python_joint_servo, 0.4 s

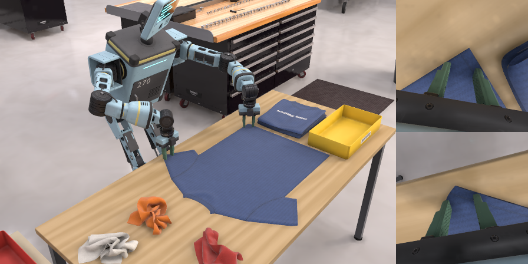R joints 114 47 -106 97 -92 73 -129, 515 -266 16, -1 0 -100, 0 100 0, 38. L joints 105 26 -90 59 84 -82 -12, 637 233 17, 0 1 -100, 71 70 1, 38. Torso joints 418. Base. Camera 1781 -1385 1138, -59 63 -51, 74 68 -2
right.servo_j([1.991, 0.814, -1.857, 1.691, -1.614, 1.280, -2.253])
right.gripper.move(0.038)
left.servo_j([1.832, 0.459, -1.565, 1.031, 1.460, -1.427, -0.212])
left.gripper.move(0.038)
torso.move(0.418)
base.move(0.000, 0.000, 0.000)

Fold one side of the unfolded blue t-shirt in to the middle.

right.servo_j([1.999, 0.804, -1.875, 1.683, -1.610, 1.270, -2.257])
left.servo_j([1.837, 0.465, -1.582, 1.031, 1.477, -1.415, -0.212])
left.gripper.move(0.039)
